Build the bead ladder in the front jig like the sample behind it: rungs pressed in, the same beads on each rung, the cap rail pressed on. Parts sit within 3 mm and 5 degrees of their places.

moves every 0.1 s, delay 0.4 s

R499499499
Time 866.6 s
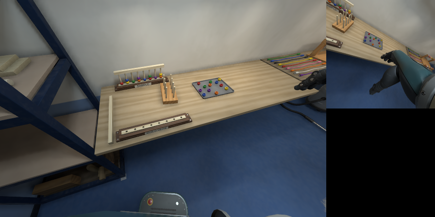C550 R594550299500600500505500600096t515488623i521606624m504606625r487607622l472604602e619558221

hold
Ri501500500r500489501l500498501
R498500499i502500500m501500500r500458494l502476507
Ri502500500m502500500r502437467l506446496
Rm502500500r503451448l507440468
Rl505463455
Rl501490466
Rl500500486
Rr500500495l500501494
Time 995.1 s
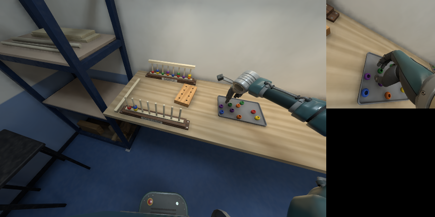C550 R598620368499600499560501580027t515526624i524568626m506568625r490540566l478539560e609558271

hold
R498498500
R498500499
R497505499
R496511499
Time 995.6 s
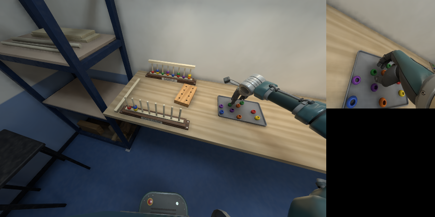C550 R607624368500600500561500579027t515526624i524568626m506568625r490540566l478539560e610559269

R496515499
R498515499
R499511499
R499505499t500502500i500496499m500498500
Rt500504500i500494499m500496500
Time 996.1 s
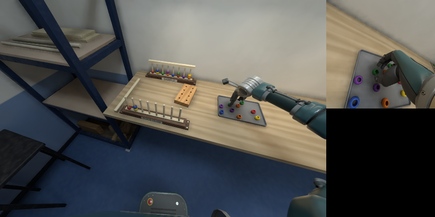C550 R606627369500600500561500579027t515526624i524568626m506568625r490540566l478539560e610560270

R498501499t500504500i500495500m500496500
Rt500504500i500496500m500496500
Rt500504500i500496500m500496500
Rt500499500i500495500m500495500
Rt500502500i500499500m500499500
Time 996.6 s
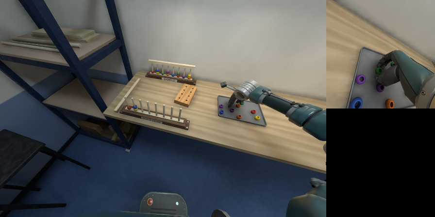C550 R606631369500600500561500579021t515528624i524564625m506565625r490540566l478539560e609561270

Rt500508498i499498499m500498499r500500498l501501499
Rt501515495i499497498m500497497r500500497l501500497
Rt501515495i499495498m500495497r500500497l501500497
R498498498i499493498m499492497r500500497l501500497
Rt501512497r500500497
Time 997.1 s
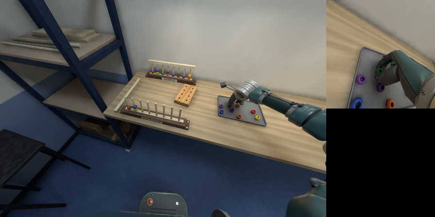C550 R606631369500600500561500579017t515529625i524560625m506562626r490540566l478539560e609562271

Rr500500497l500500498
Rr500500497l500500498
hold
R499493499t501513496m500493497r500501497l500501498
R499483499
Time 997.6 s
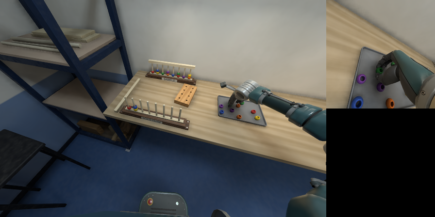C550 R605631368500600500561500579014t516532624i524560625m506562625r490540561l479539555e609562270

R490476498
R474475496500498500500r499501499l500501499
R460475494500497500500
R453474493500496500500e497490507
R449473494500496500500r500501499l500501499
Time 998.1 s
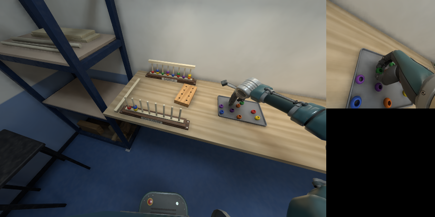C550 R605627368500600500561500579014t515532624i524560625m506562625r491541557l479540552e610561270

R449472493500496500500
R449472493500496500500
R449473493500496500500
R448473493500496500500e486488520
R448473492499496500500e484486521
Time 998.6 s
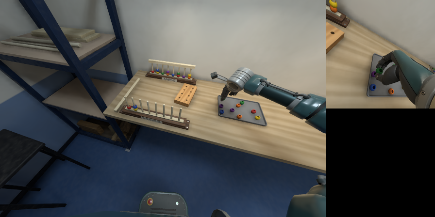C550 R583613366500600500556500583014t515532624i524560625m506562625r490542556l478542551e609556272

R448474493500496500500e482488522
R447479492500496500500e479490523
R445483493500496500500
R444488492500496500500
R443493492500496500500
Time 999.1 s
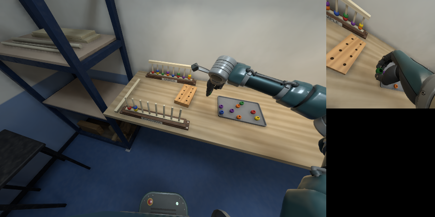C550 R557600363500600500550500586014t515532624i524560625m506562625r490542556l478542551e603551281

R443498492500496500500e466495527
R442500493500496500500e464496526
R442501493500496500500e463497524
R443502492500496500500e459501523
R443502492500496500500e457501521
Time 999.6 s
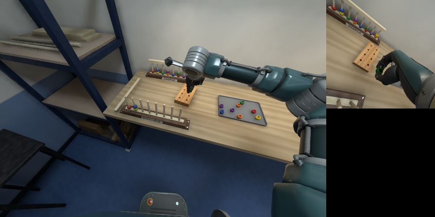C550 R528592360500600500544500590014t515532624i524560625m506562625r490542556l478542551e590546294

R442502492500496500500e457499518
R442502492500496500500
R444501492500496500500
R447501492500496500500t500513496r500501500
R455501494
